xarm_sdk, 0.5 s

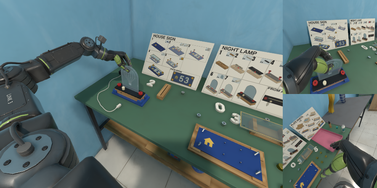R 322 -362 1107, 55 52 -65, 47 -84 -27, 96, tips 15 -12 123, 21 106 124, 4 106 125, -13 107 122, -28 104 102. L 496 470 969, 15 -62 -77, -99 -10 -11, 0, tips 14 -39 124, 23 -53 125, 6 -52 125, -10 -43 56, -22 -41 51. Base. Head 39 41. Camera 85 54 1305, 59 47 -66, 63 -78 0
right.set_servo_cartesian([322.0, -362.4, 1107.2, -157.2, -45.1, 12.4])
right.set_gripper_position(850)
right.move_thumb(14.9, -12.0, 123.1)
right.move_index(21.1, 105.6, 124.2)
right.move_middle(3.9, 106.3, 125.3)
right.move_ring(-12.6, 106.7, 121.6)
right.move_little(-28.2, 104.4, 102.2)
left.set_servo_cartesian([495.9, 470.5, 969.4, -172.1, -38.6, -89.2])
left.set_gripper_position(0)
left.move_thumb(14.4, -39.0, 123.8)
left.move_index(22.7, -53.3, 125.2)
left.move_middle(6.2, -51.9, 124.9)
left.move_ring(-10.0, -43.2, 55.7)
left.move_little(-21.8, -41.5, 50.8)
base.move(0.0, 0.0, 0.0)
head.move(38.8, 41.3)

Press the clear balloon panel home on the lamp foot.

right.set_servo_cartesian([321.8, -362.7, 1107.2, -157.2, -45.1, 12.4])
left.set_servo_cartesian([496.5, 467.4, 967.0, -172.0, -38.0, -89.3])
left.move_thumb(12.6, -57.5, 116.0)
left.move_index(21.1, -44.2, 121.5)
left.move_middle(5.2, -42.3, 119.8)
left.move_ring(-10.2, -43.1, 55.4)
left.move_little(-21.3, -41.4, 50.8)
base.move(0.0, 0.2, 0.0)
